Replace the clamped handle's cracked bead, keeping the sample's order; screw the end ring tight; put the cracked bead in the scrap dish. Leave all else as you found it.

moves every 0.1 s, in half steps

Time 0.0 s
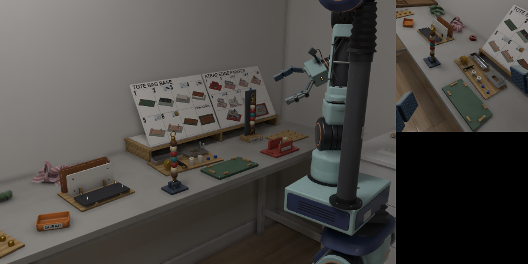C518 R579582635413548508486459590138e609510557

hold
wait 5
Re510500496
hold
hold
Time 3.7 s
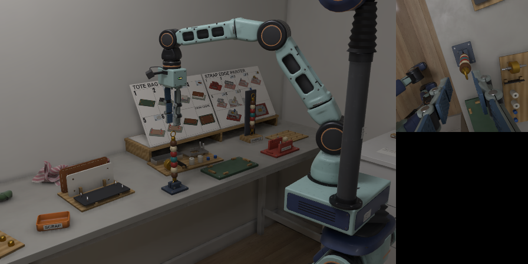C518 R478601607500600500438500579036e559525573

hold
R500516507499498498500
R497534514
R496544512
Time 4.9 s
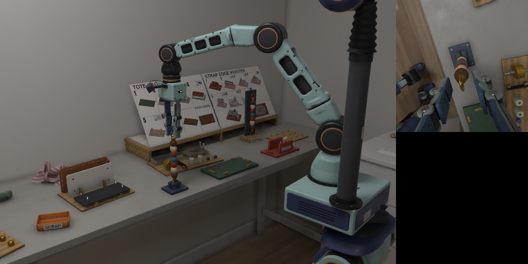C518 R477613609500600500438500578033e556527575

hold
hold
hold
hold
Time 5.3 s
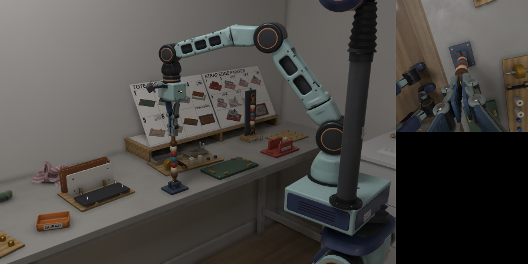C518 R477613609501600500438501578003e556528575

hold
hold
hold
hold
R498498501500472500500
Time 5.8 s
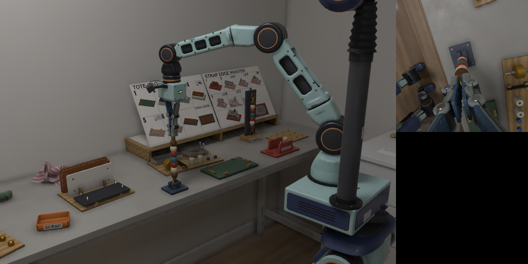C518 R477613609501600500436501577003e556527575

R498498501500442500500
R500498500501416502500
R500498500501398502500
R500498500500390500500
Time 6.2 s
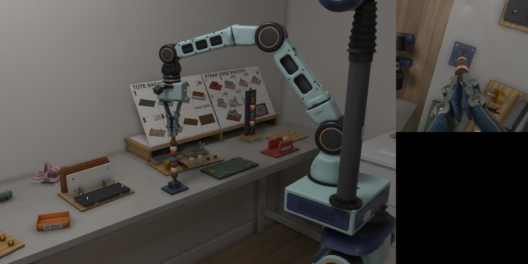C518 R477613609501600500402501520003e558527577

R500498500500390500500
R500498500501390502500
R500498500501390502500
R501498502501390502500
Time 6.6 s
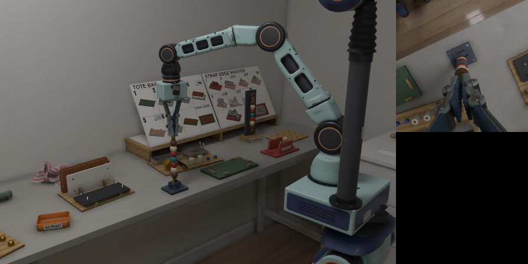C518 R477613609501600500419501441003e559528581

R501498502501390502500e510504524
R501498502501390502500
R501498502501388502500
R501498502501388502500
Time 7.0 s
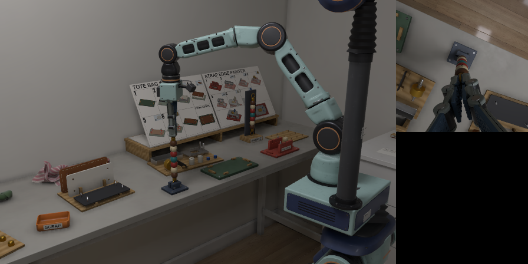C518 R477613609501600500489500401003e560529586

R501498502501390502500
R501498502501390502500
R501498502499390503500
R502498503499390503500
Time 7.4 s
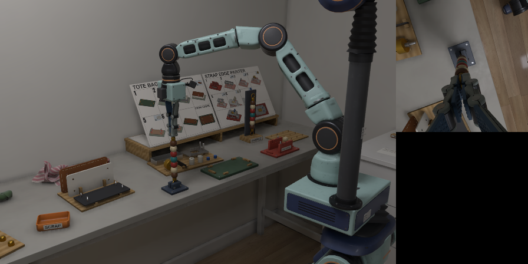C518 R477613609501600501566500425003e561531590

R502498503498390501500e511508529
R502498503498390501500
R502496503498390501500
R502496503498390501500
